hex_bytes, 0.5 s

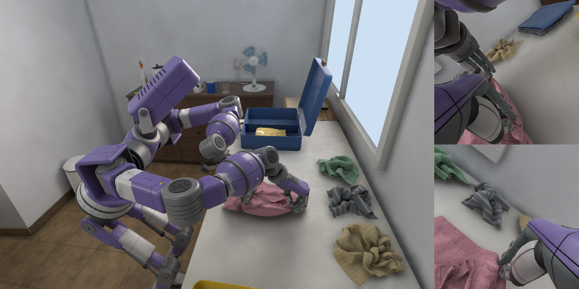R 220 619 644, 1 100 0, 98 -1 -19, 0, tips 14 41 124, 21 53 127, 3 43 123, -13 47 121. L 48 612 681, 1 100 0, -94 1 34, 0, tips 15 -44 122, 24 -55 125, 4 -56 126, -12 -50 122. Base. Camera 690, -4 49 87, 100 7 0

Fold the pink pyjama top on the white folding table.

9F481A7317D77F5800FFF8008008008008008008008008008008008005B383E7067E68037B8FFF8067F08017FF80E7FD8008008007FF80D802800800800
